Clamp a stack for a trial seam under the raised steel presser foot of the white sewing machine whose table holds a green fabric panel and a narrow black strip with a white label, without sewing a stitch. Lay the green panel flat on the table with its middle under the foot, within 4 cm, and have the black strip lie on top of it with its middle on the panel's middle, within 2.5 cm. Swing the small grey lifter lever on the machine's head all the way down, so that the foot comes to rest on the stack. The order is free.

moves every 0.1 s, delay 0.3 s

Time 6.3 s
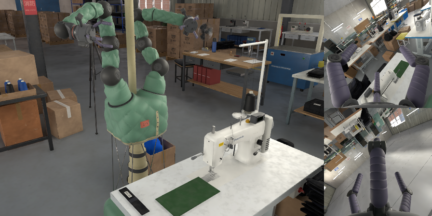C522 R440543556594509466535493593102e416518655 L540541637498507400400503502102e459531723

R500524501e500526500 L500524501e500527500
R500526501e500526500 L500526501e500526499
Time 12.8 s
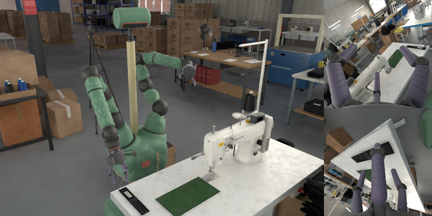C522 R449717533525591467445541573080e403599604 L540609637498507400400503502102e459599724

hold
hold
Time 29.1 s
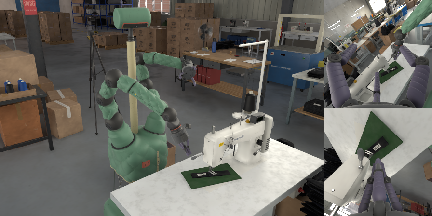C522 R533691564543590499410543502004e435599595 L541609637498507400400503502102e459600724

R511504479500484500500
R509513482500488500500
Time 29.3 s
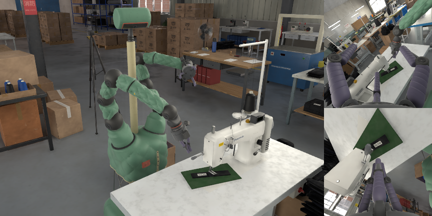C522 R534687561542591505410542489004e437599593 L541609637498507400400503502102e459600724

R506520487
R504525493
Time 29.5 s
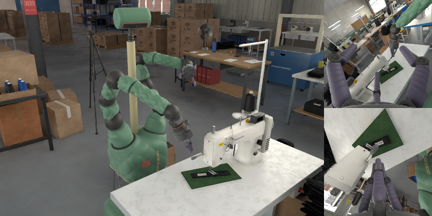C522 R537686557541591510412542478004e440601590 L541609637498507400400503502102e459600724

R503528497
R503532501
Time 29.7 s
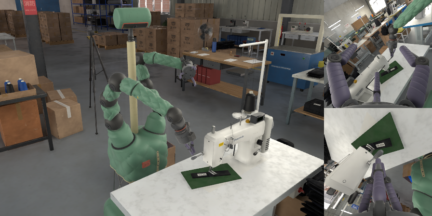C522 R538689554540591513414542472004e443604587 L541609637498507400400503502102e459600724

R506531504
R508529507
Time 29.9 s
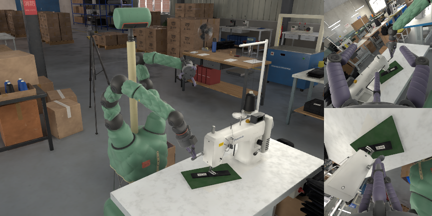C522 R539693553540591514414542471004e445605585 L541609637498507400400503502102e459600724

R510526510
R511523511
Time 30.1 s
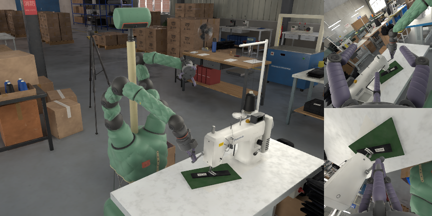C522 R540698553540591514414542471004e447607584 L541609637498507400400503502102e459600724

R512519513
R512516513
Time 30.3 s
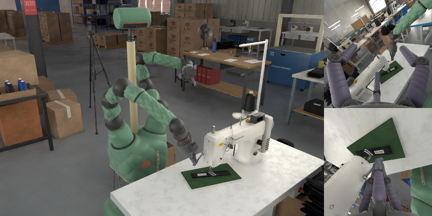C522 R541702554540590514414543471004e449609583 L541609637498507400400503502102e459600724

R512513513
R510510512
